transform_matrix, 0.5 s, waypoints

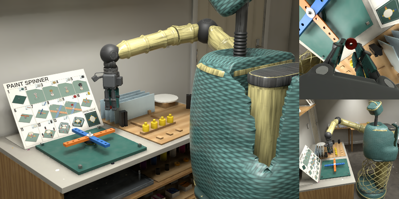R 662 127 158, -1 0 -100, 66 -75 0, 31. Base. Camera -879 1062 731, 77 -57 -29, -60 -80 -1
matrix: 0.750 0.662 -0.009 0.662 0.662 -0.750 -0.002 0.127 -0.008 -0.005 -1.000 0.158; gripper: 0.031
base: 0.000 0.000 0.000

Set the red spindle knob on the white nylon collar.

matrix: 0.475 0.880 -0.014 0.615 0.880 -0.475 0.003 0.254 -0.004 -0.013 -1.000 0.140; gripper: 0.021
